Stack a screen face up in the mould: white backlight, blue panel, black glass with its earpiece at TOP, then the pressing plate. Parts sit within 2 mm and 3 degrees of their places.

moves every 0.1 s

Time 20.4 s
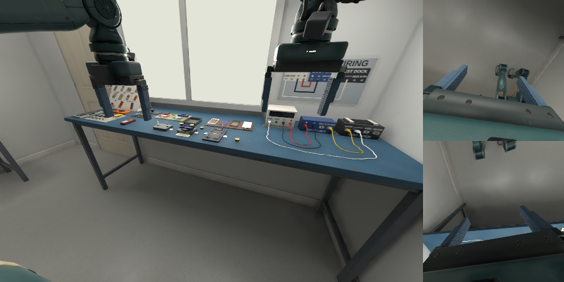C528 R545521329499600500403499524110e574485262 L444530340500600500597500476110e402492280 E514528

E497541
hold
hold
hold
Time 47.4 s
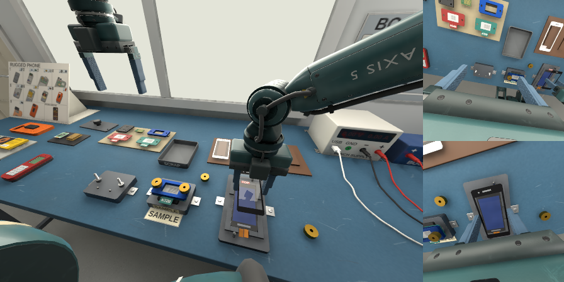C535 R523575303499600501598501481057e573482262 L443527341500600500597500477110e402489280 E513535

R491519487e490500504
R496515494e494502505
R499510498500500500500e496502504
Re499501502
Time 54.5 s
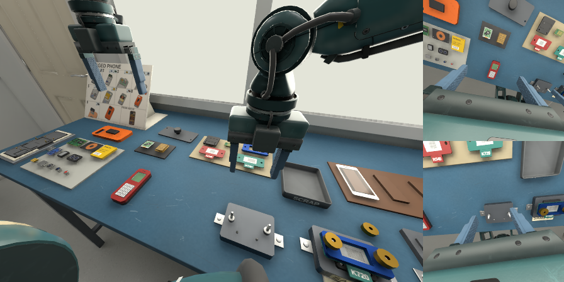C535 R520555300499600501598501478070e580479254 L443527341500600500597500477110e404489279 E513535

B505540508
B505540508
B505539508
B505538508
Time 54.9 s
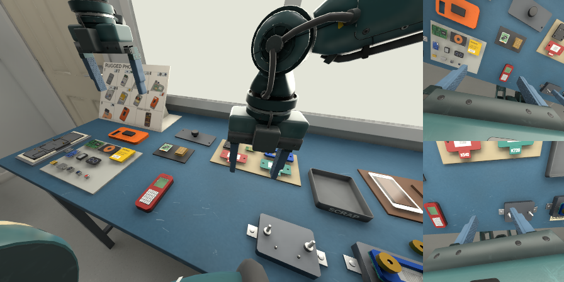C535 R520555300499600501598501478070e580479254 L443527341500600500597500477110e404489279 E513535

B504537508
B504536507
B504535507
B505534507
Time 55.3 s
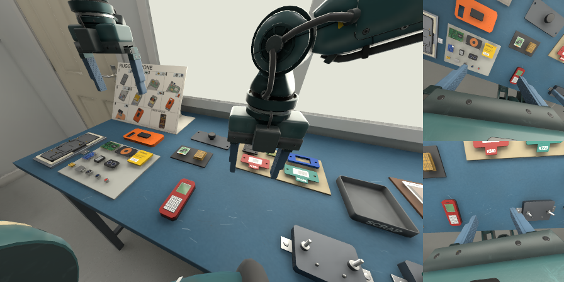C535 R520555300499600501598501478070e578479256 L443527341500600500597500477110e402489280 E513535

B504533507
B504531506
B504530506
R500500500 B504528506
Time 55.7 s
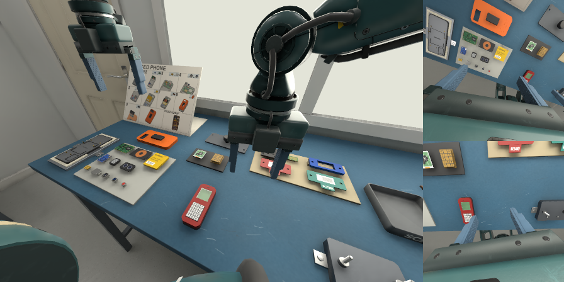C535 R520555300499600501598501478070e580479255 L443527341500600500597500477110e403489280 E513535

B503527505
B503525505
B503523505
B503521504
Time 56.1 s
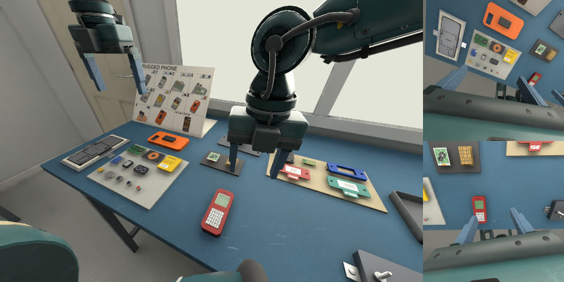C535 R520555300499600501598501478070e578479256 L443527341500600500597500477110e402489280 E513535

B502519504
B502517504
B502515503
B502513502
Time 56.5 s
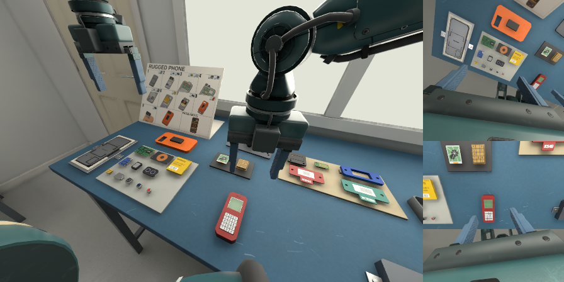C535 R520555300499600501598501478070e578479256 L443527341500600500597500477110e402489280 E513535

B501511502
B501508502
B501506501
B500504501
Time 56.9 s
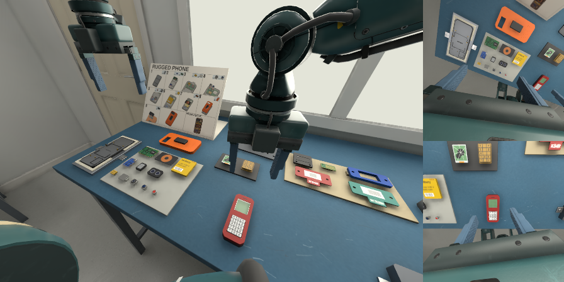C535 R520555300499600501598501478070e578479255 L443527341500600500597500477110e402489280 E513535

hold
hold
hold
hold
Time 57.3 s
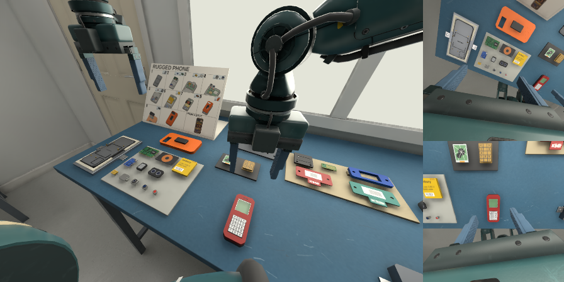C535 R520555300499600501598501478070e578479256 L443527341500600500597500477110e402489280 E513535

hold
R502500505500500500480
R505500512
R508501524501502500500
